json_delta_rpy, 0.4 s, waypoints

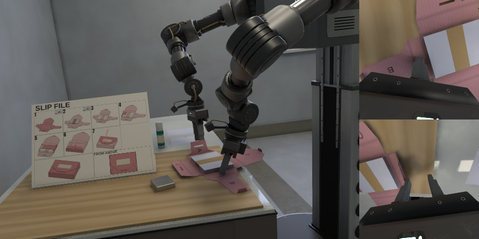R 397 -186 60, 0 10 -99, 2 -99 -10, 44. L 409 76 25, 31 -17 -94, -49 -87 0, 0. Base. Camera 755 966 432, -23 -94 -23, -96 26 -10

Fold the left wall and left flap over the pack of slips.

{"right": {"position": {"x": -0.6, "y": 33.5, "z": -12.9}, "rotation": {"roll": 18.9, "pitch": 0.7, "yaw": 0.2}}, "left": {"position": {"x": 0.5, "y": 0.6, "z": -6.0}, "rotation": {"roll": 0.3, "pitch": 0.2, "yaw": 0.1}}, "base": {"forward": 0.1, "left": 0.0, "turn_left": 0.0}}
